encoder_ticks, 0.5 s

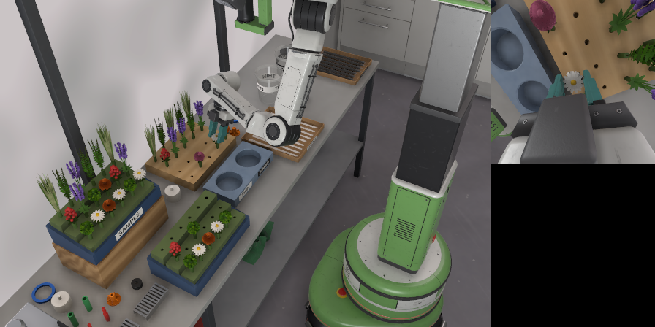R joints -99 31 111 111 -9 -99 -91, 656 112 849, 9 33 -94, 97 -25 0, 39. Torso joints 592. Base. Camera -285 1319 2192, 40 -59 -70, -85 -52 -5
916,2404,3307,3314,1946,921,1009,39,592,0,0,2048

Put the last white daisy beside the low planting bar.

914,2419,3276,3389,1922,846,1016,35,592,0,0,2048
